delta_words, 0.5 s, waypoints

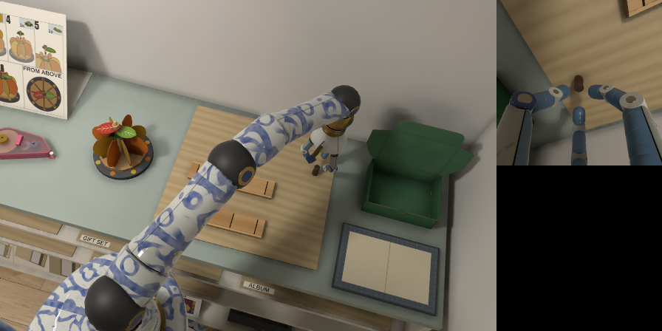R 271 1073 699, -2 100 1, -40 -2 92, 29, tips 0 -23 147, 19 11 146, -19 11 146. Base. Camera 1145, 6 85 53, 100 -7 0

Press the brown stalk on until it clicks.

R right 3 down 1 away 1 tipaway 0 open 1t500500500i500500500m500500500 B500500500
